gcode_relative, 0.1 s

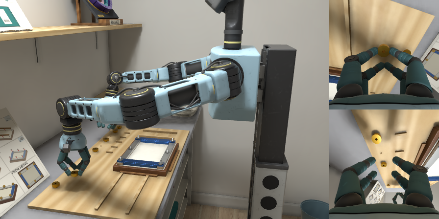R 599 -113 924, 8 38 -92, -99 15 -3, 35, tips 18 -26 131, 19 25 131, -19 25 131, -19 -25 131. L 546 287 911, 1 0 -100, 97 23 1, 20, tips 18 17 130, 19 -19 131, -19 -6 127, -19 7 127. Base. Camera 56 1143 1403, 20 -94 -29, -98 -21 0

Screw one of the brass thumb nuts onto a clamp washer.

T1 G91 G1 X3.8 Y-2.5 Z-11.2 A0.2 B0.3 C-0.8 S34.5
T2 G91 G1 X-13.2 Y-23.9 Z2.1 A0.0 B-0.2 C-5.1 S4.9
